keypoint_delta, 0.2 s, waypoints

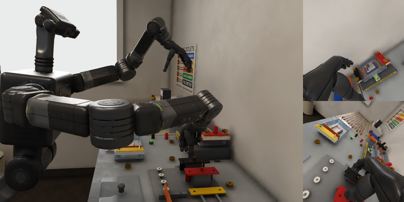R 135 330 749, -1 100 1, -13 -1 99, 58, tips 15 10 124, 23 83 126, 6 83 125, -10 40 66, -22 39 60. L 123 56 1072, 0 100 0, -99 0 -13, 96, tips 15 12 123, 21 -106 124, 4 -106 125, -13 -107 122, -28 -104 102. Base. Camera 442, 0 19 98, 100 -3 0

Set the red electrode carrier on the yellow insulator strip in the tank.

R550522469496502499497500508t500501499i500500500r500500499l500500500 L500500501500500500500500500 B501500500
